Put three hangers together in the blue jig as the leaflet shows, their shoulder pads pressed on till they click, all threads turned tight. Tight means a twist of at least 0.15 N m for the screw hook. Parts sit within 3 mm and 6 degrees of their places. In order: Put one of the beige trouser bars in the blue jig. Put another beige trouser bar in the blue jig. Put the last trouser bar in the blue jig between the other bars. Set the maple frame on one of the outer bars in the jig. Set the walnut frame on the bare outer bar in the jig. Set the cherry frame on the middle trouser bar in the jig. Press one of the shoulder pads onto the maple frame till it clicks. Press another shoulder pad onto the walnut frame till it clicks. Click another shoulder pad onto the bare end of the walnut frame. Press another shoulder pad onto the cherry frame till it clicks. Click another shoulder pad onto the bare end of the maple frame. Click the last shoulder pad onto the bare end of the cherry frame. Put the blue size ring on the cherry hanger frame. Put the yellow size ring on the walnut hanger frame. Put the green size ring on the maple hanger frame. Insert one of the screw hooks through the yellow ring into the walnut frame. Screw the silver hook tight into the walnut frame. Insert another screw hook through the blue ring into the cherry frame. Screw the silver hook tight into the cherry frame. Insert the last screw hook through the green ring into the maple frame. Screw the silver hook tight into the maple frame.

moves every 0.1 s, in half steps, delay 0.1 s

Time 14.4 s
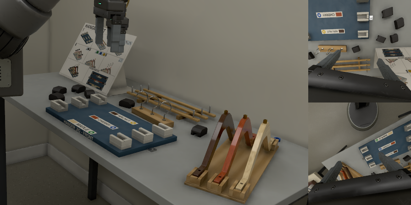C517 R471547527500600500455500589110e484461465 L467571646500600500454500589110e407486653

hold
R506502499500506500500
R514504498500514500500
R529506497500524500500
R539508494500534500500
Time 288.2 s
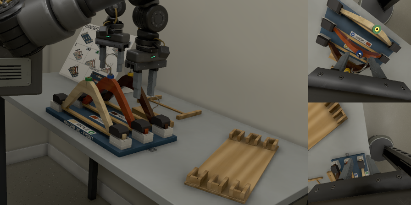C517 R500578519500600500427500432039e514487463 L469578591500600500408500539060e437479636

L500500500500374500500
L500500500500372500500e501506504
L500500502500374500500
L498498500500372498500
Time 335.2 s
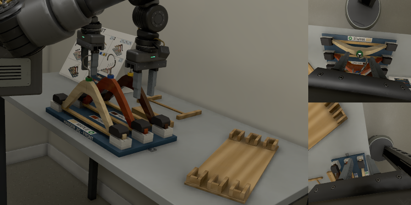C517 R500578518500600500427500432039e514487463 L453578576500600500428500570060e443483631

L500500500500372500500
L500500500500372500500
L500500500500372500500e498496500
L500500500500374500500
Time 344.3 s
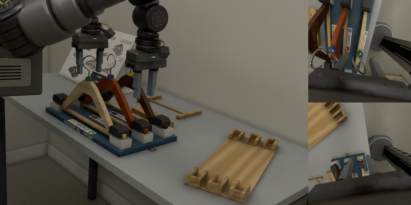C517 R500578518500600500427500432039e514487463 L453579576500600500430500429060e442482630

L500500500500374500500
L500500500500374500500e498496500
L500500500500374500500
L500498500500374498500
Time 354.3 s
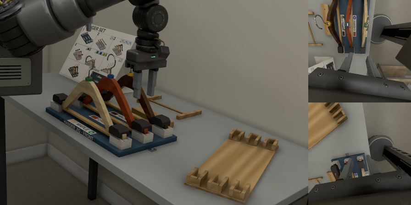C517 R500578518500600500427500432039e514487463 L442548598500600500414500448040e407467650

done
